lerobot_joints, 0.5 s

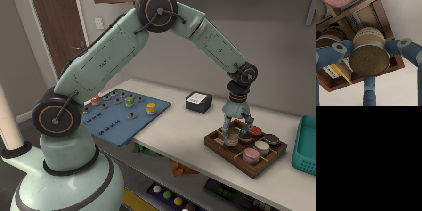R joints 50 42 86 6 48 -149, 363 -439 112, 1 0 -100, -8 100 0, 47, tips 0 -31 146, 27 16 146, -27 16 146. Torso joints 307. Base. Camera -316 -475 605, 77 41 -49, 44 -90 -6
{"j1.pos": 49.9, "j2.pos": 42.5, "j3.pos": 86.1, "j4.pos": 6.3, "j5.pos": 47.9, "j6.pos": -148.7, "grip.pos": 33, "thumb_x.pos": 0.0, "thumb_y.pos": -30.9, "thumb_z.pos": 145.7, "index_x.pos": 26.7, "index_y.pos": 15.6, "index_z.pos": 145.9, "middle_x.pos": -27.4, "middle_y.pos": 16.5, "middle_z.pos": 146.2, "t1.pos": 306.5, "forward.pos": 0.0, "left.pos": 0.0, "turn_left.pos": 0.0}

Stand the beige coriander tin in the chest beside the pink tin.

{"j1.pos": 51.5, "j2.pos": 43.9, "j3.pos": 84.5, "j4.pos": 6.1, "j5.pos": 48.0, "j6.pos": -150.2, "grip.pos": 23, "thumb_x.pos": 0.0, "thumb_y.pos": -2.0, "thumb_z.pos": 132.5, "index_x.pos": -8.2, "index_y.pos": -3.4, "index_z.pos": 123.9, "middle_x.pos": 8.1, "middle_y.pos": -5.7, "middle_z.pos": 123.3, "t1.pos": 306.5, "forward.pos": 0.0, "left.pos": 0.0, "turn_left.pos": 0.0}
